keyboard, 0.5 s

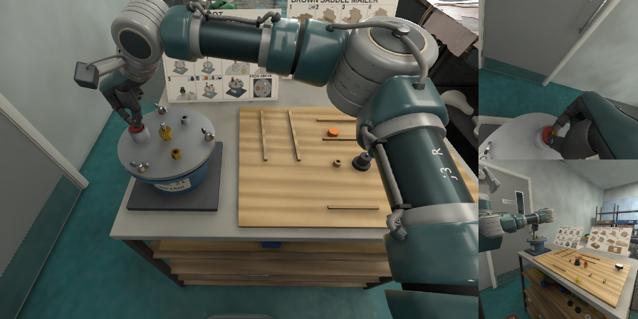R -234 332 370, 1 100 -4, -89 2 45, 0, tips 16 37 124, 16 57 126, 7 45 63, -10 43 56, -22 42 51. Base. Head 0 52. Camera 539, 0 79 62, 100 0 0

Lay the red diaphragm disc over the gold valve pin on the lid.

> d1 f7 w1
